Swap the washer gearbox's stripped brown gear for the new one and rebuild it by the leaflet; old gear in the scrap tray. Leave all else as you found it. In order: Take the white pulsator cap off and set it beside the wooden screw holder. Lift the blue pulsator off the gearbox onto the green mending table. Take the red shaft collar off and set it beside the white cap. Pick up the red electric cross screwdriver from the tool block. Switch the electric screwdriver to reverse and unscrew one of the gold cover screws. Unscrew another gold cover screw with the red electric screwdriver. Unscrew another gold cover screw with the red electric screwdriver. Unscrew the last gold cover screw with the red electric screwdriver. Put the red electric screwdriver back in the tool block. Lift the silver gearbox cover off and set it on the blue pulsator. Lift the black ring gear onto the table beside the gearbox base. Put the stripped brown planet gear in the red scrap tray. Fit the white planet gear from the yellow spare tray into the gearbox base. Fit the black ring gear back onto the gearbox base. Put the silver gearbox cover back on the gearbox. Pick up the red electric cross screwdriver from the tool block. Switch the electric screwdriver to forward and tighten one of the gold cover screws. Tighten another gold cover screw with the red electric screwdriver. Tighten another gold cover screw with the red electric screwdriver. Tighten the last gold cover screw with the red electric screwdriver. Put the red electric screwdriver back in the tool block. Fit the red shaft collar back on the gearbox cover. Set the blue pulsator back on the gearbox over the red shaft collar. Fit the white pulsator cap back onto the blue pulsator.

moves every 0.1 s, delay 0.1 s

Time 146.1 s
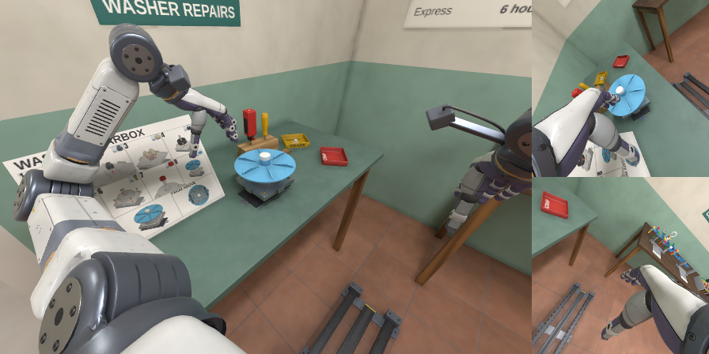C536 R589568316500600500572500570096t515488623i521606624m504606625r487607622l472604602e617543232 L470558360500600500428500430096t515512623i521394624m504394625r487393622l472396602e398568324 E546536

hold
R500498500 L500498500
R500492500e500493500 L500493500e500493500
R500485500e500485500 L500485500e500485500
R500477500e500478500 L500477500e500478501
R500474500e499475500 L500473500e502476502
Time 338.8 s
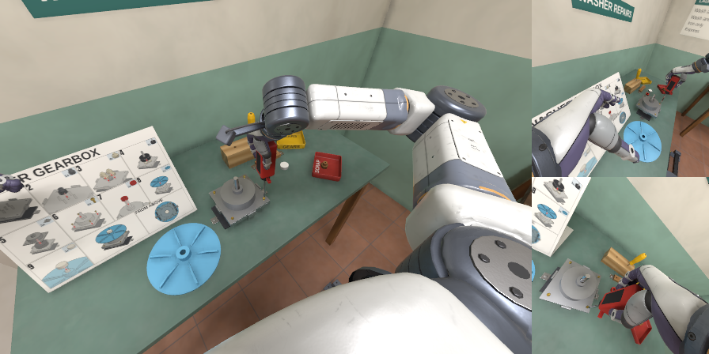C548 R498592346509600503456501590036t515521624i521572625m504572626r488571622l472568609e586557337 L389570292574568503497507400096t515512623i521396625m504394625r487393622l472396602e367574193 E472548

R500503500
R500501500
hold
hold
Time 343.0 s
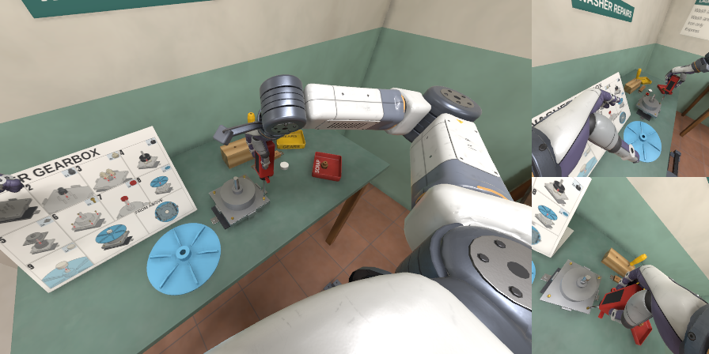C548 R497592346509600503456501590036t515521624i520572625m504572625r488571621l472568609e585557337 L389570292574568503497507400096t515512623i521396625m504394625r487393622l472396602e367574193 E472548

R500505500
R500504500
hold
hold
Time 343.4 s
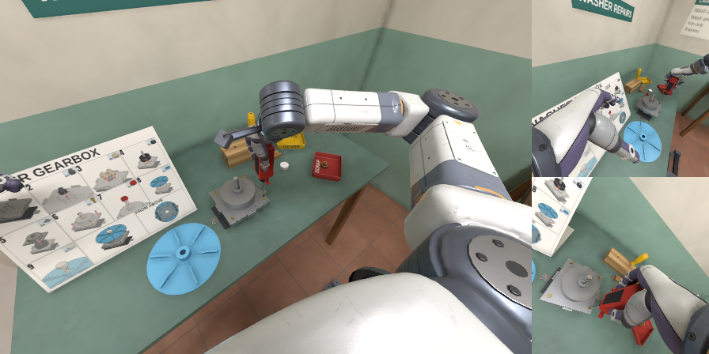C548 R497594346509600503456501590036t515521624i520572625m504572625r488571621l472568609e585558337 L389570292574568503497507400096t515512623i521396625m504394625r487393622l472396602e367574193 E472548

hold
hold
R500502500
R500505500
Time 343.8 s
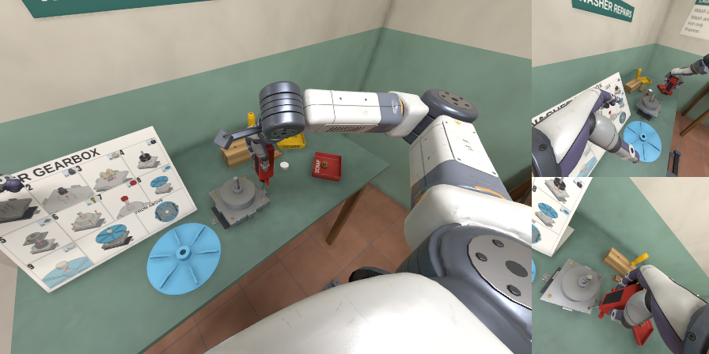C548 R497594346509600503456501590036t515521624i520572625m504572625r488571621l472568609e585558337 L389570292574568503497507400096t515512623i521396625m504394625r487393622l472396602e367574193 E472548

R500507499
R501508499
hold
R501507501t502533489r501495499
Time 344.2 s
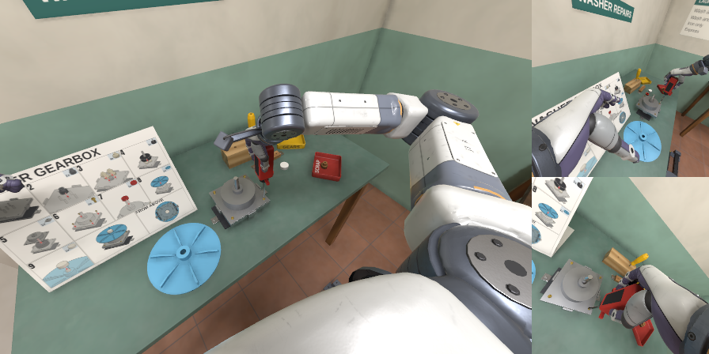C548 R497595347509600504456500590036t514520624i520571625m504572625r488571621l472568609e585559338 L389570292574568503497507400096t515512623i521396625m504394625r487393622l472396602e367574194 E472548

R501506501
hold
R501506500499501499500
hold
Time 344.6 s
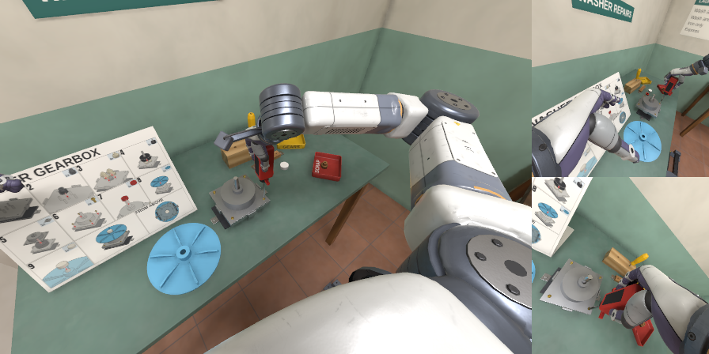C548 R497595347509600504456501590036t514520624i520571625m504572625r488572621l472568609e585558338 L389570292574568503497507400096t515512623i521396625m504394625r487393622l472396602e367574193 E472548

hold
hold
R501506500
hold
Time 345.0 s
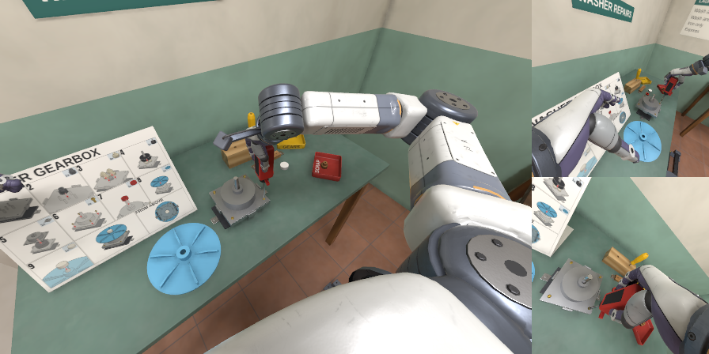C548 R497595347509600503457501590036t514520624i520571625m504572625r488572621l472568609e585559338 L389570292574568503497507400096t515512623i521396625m504394625r487393622l472396602e367574194 E472548

R501507500
hold
R501506500
hold
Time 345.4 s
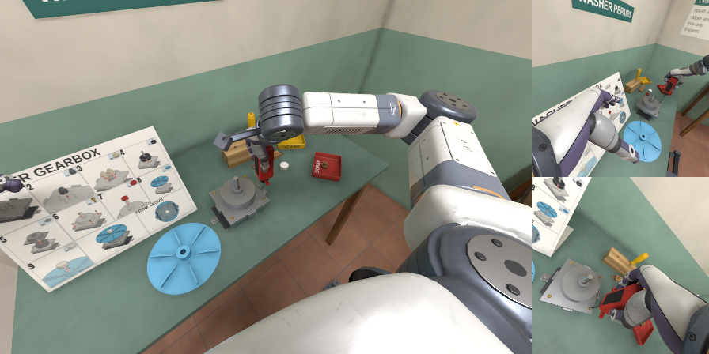C548 R497595347509600503457501590036t514520624i520571625m504572625r488572621l472568609e585559338 L389570292574568503497507400096t515512623i521396625m504394625r487393622l472396602e367574194 E472548

hold
R501506500
hold
R501507500499501500500
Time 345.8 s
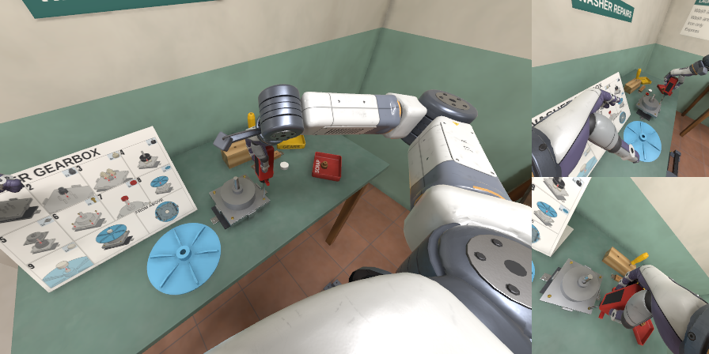C548 R497595347509600503457501590036t514520624i520571625m504572625r488572621l472568609e585559338 L389570292574568503497507400096t515512623i521396625m504394625r487393622l472396602e367574194 E472548

Rt503533489r500495499
hold
hold
hold
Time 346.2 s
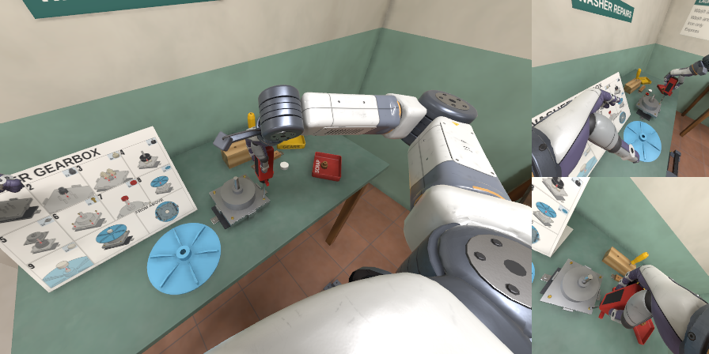C548 R497595347509600503458501591036t515521624i520571625m504572625r488571621l472568609e585559338 L389570292574568503497507400096t515512623i521396625m504394625r487393622l472396602e367574194 E472548

hold
hold
hold
hold
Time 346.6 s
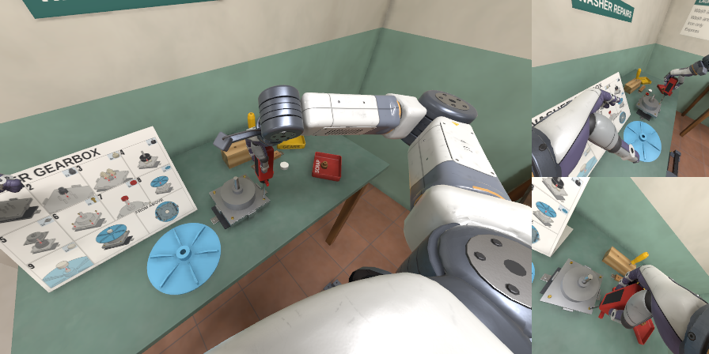C548 R497595347509600503458501591036t515521624i520571625m504572625r488571621l472568609e585559338 L389570292574568503497507400096t515512623i521396625m504394625r487393622l472396602e367574194 E472548

hold
hold
hold
R501506500
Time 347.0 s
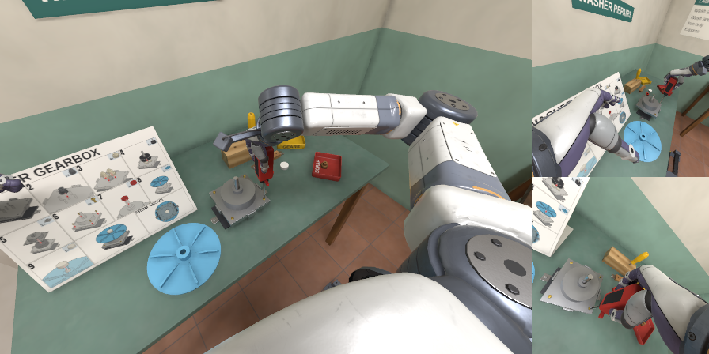C548 R497595347509600503458501591036t515521624i520571625m504572625r488571621l472568609e585559338 L389570292574568503497507400096t515512623i521396625m504394625r487393622l472396602e367574194 E472548

hold
R501506500
hold
R501507500
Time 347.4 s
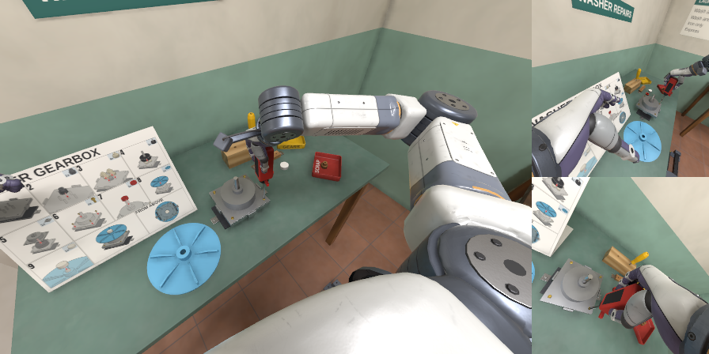C548 R497596347509600503458501591036t515521624i520571625m504572625r488571621l472568609e585559338 L389570292574568503497507400096t515512623i521396625m504394625r487393622l472396602e367574194 E472548

R501507500500501499500
R501506500
hold
hold
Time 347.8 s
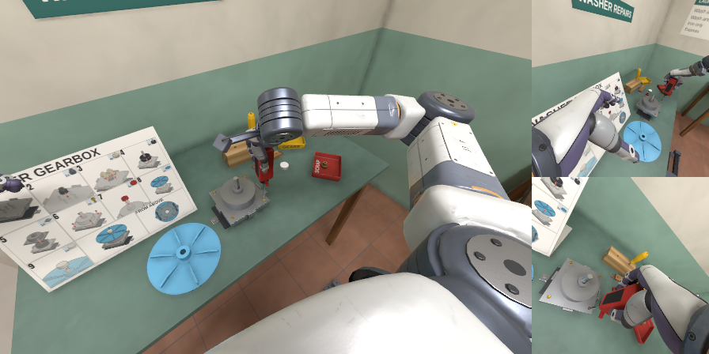C548 R497596347509599504459501591036t515521624i520571625m504572625r488571621l472568609e584559338 L389570292574568503497507400096t515512623i521396625m504394625r487393622l472396602e367574194 E472548

hold
R501506500
hold
hold
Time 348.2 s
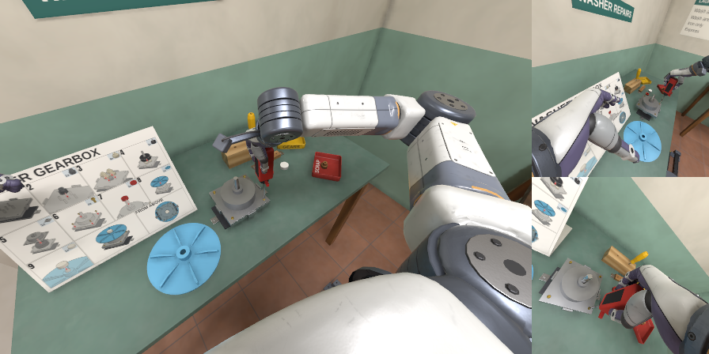C548 R497596347509600504459501591036t515521624i520571625m504572625r488571621l472568609e584559338 L389570292574568503497507400096t515512623i521396625m504394625r487393622l472396602e367574194 E472548

R500507500
Rr500496500
R501506501499501500500
hold
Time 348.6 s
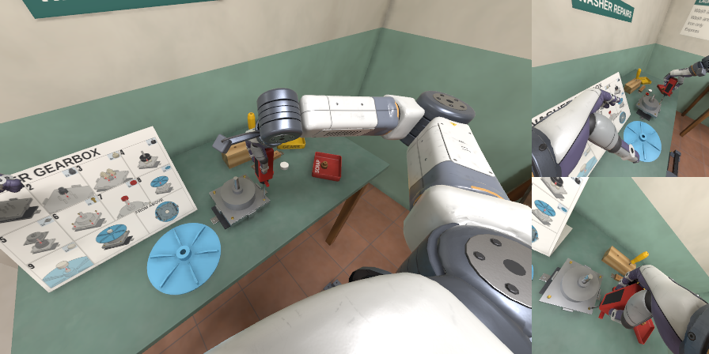C548 R497596347509600504458501591036t515521624i521571625m504572625r488572621l472568609e584559338 L389570292574568503497507400096t515512623i521396625m504394625r487393622l472396602e367574194 E472548

hold
R501506500
hold
Rt507534489i500484496r500494499
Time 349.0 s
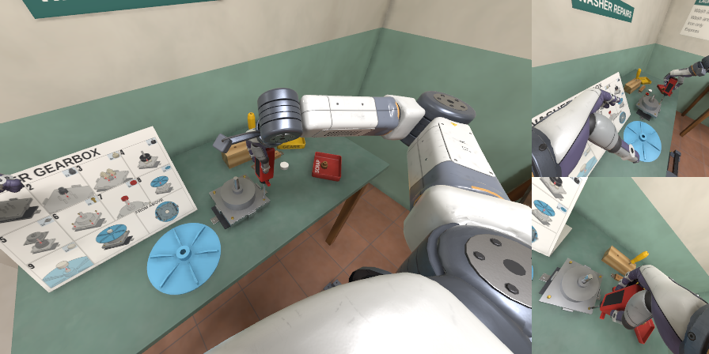C548 R497596347509600503459501591036t511520624i521570625m505572625r488573622l472568609e584559338 L389570292574568503497507400096t515512623i521396625m504394625r487393622l472396602e367574194 E472548

R501507501
Rt513536489i500488497
R500500501500500500500t516537489i499490497
Rt519537489m499492498r499492498
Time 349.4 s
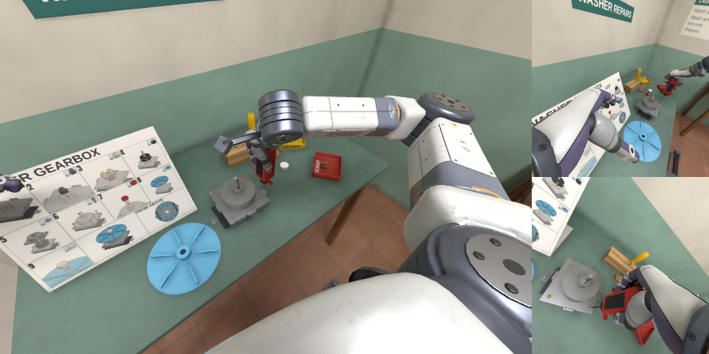C548 R497596347509600504458500591036t504518623i522566625m505571625r488576622l472568609e585559338 L389570292574568503497507400096t515512623i521396625m504394625r487393622l472396602e367574194 E472548

Rt520537489
Rt520538488
hold
Rt522537489i499491498m499492498r499493499
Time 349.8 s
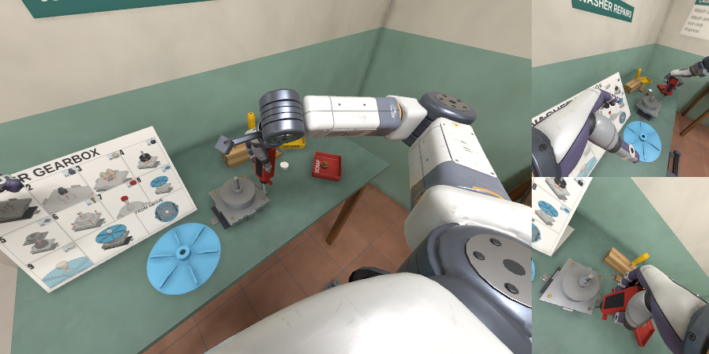C548 R497596346509600504456500590036t506518624i522567625m505572625r488576621l472568609e585559337 L389570292574568503497507400096t515512623i521396625m504394625r487393622l472396602e367574193 E472548

R500500500500496500500t522534490i499492498m499493498
R500500499500489500500t522533490i499493498
R500500499500483500500t521531491
R500500498500481500500t518530492m499493498
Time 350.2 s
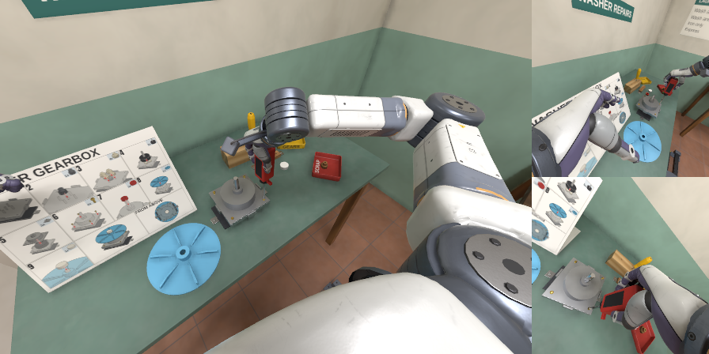C548 R497596346508600505446500584037t511519624i522569625m505572625r487575621l472568609e587559336 L389570292574568503497507400096t515512623i521396625m504394625r487393622l472396602e367574193 E472548

R499499498500481500500t515528492i499489498
R499499498500481500500t512526492
R500499499500481500500t509525493i499486497r500496499
R501499498500481500500t505523494i499484496
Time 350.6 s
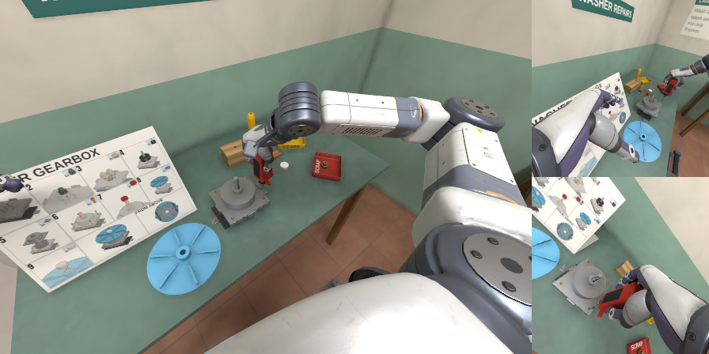C548 R497596346507600507425501566036t522521624i521573626m504572625r487571621l472568609e594559332 L389570292574568503497507400096t515512623i521396625m504394625r487393622l472396602e367574193 E472548

R501498498500486501500t501522494r501498500
R501497499
R500495500t497522494m500495498
R500493500t496522494r500499500
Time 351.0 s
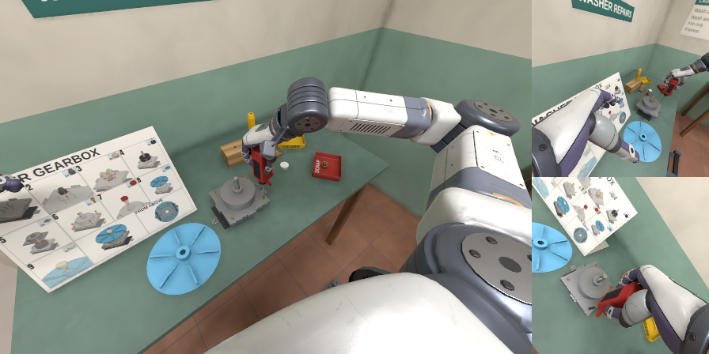C548 R497596345505600508416500554035t525522624i520573626m504571625r487568621l472568609e598559329 L389570292574568503497507400096t515512623i521396625m504394625r487393622l472396602e367574193 E472548

hold
Rt496522494
hold
R500499500t495522494r501498500
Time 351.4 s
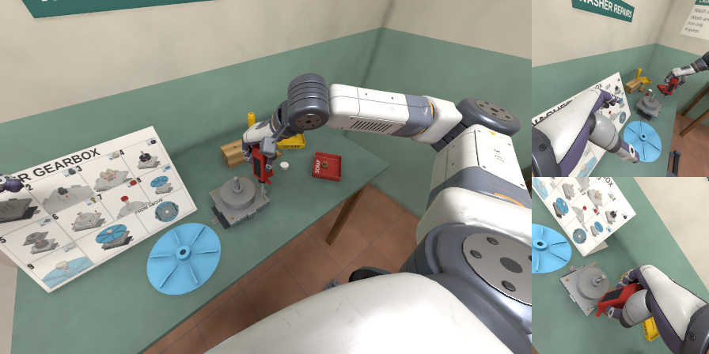C548 R497594345505600508416500554036t522522624i520573626m503571625r487569621l472568609e598559330 L389570292574568503497507400096t515512623i521396625m504394625r487393622l472396602e367574193 E472548

hold
R499495501500501499500t497529491i500480495m501492498r501496499
R498487505500503499500t498532489i500479494m501491497
R496482513501507500500
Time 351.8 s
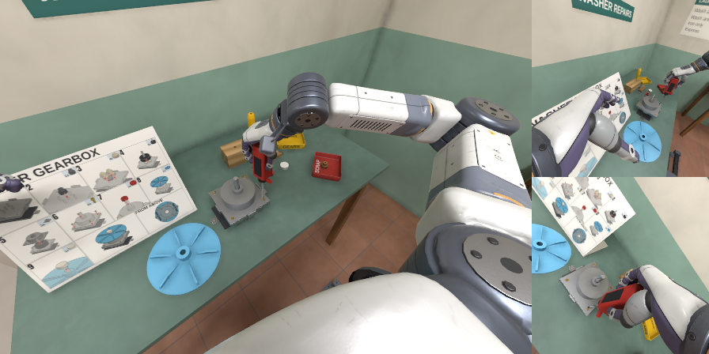C548 R497593346506600507416501555036t519521624i521573626m504572625r488570621l472568609e597559330 L389570292574568503497507400096t515512623i521396625m504394625r487393622l472396602e367574193 E472548

R492487526501513500500t498532489e483493511
R487495535501518499500
R482499538501521499500
R476499536501522499500t497533489i500480495
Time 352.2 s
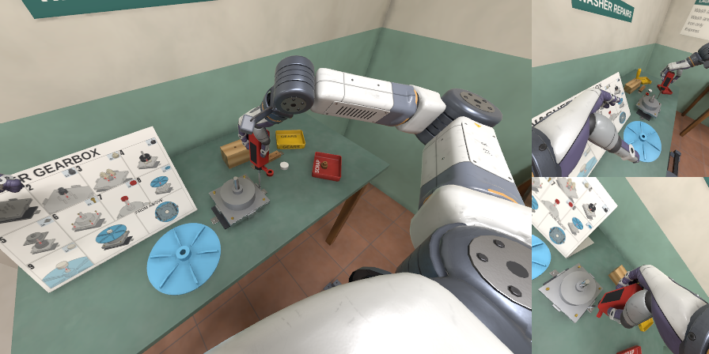C548 R494589356508599507428501569036t518521624i521572626m504571625r488570621l472568609e591557334 L389570292574568503497507400096t515512623i521396625m504394625r487393622l472396602e367574193 E472548

R470499532501522499500
R469500526502520499500
R473504520502516499500
R481505513501511499500
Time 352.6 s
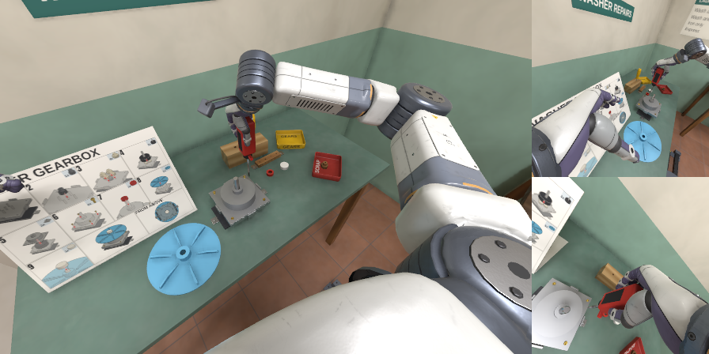C548 R483590368510599505450501586036t516521624i522572626m504572625r488571621l472568609e575557341 L389570292574568503497507400096t515512623i521396625m504394625r487393622l472396602e367574193 E472548

R491504506
hold
R500499500501500500500
hold
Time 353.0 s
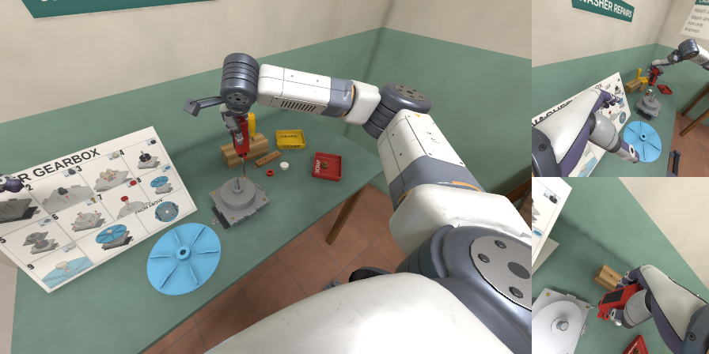C548 R479591370512599505456501590036t516521624i522572626m504572625r488571621l472568609e567558343 L389570292574568503497507400096t515512623i521396625m504394625r487393622l472396602e367574193 E472548

hold
hold
hold
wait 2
R500500499
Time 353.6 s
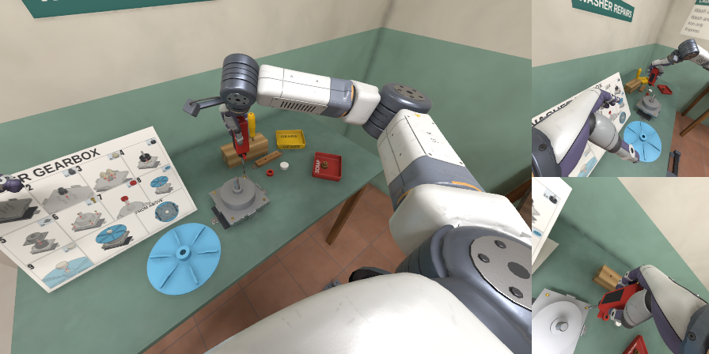C548 R479591370512599505456500590036t516521624i522572626m504572625r488571621l472568609e567558343 L389570292574568503497507400096t515512623i521396625m504394625r487393622l472396602e367574193 E472548

R499501499
R499504499
R500506500e500499500
R500506500t498533489i499481495
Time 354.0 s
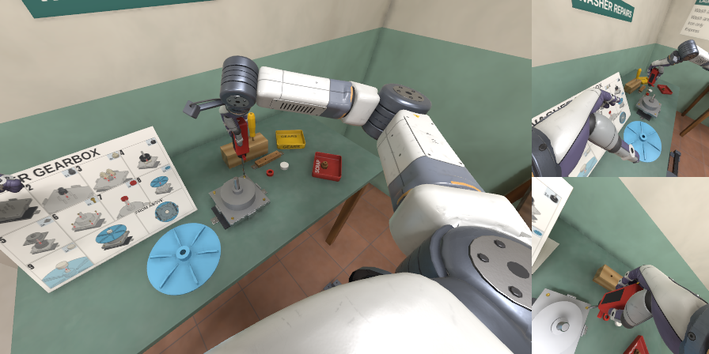C548 R479593370512599505456500590036t516521624i522572626m504572625r488571621l472568609e567558343 L389570292574568503497507400096t515512623i521396625m504394625r487393622l472396602e367574193 E472548

R500504500
hold
R500500499
hold
hold
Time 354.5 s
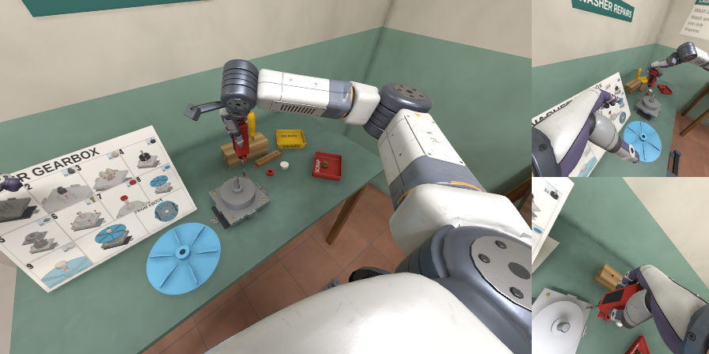C548 R479594370512599505456500590036t515521624i521572626m504572625r488572622l472568609e567558343 L389570292574568503497507400096t515512623i521396625m504394625r487393622l472396602e367574193 E472548

hold
R500501500
R500503500
R500505500
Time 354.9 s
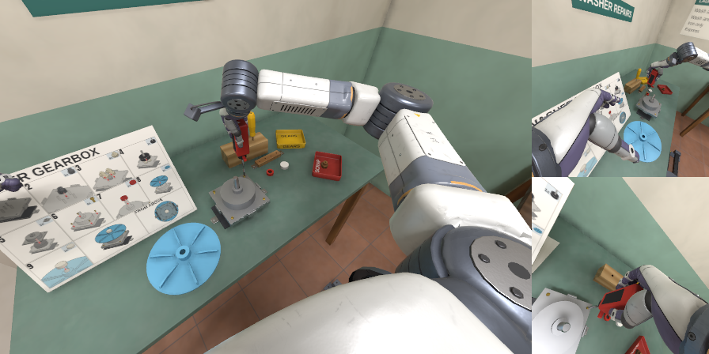C548 R479594370511599506456500590036t515521624i521572626m504572625r488572622l472568609e568558343 L389570292574568503497507400096t515512623i521396625m504394625r487393622l472396602e367574193 E472548

R500506500
hold
R501507500
R501507500499501500500
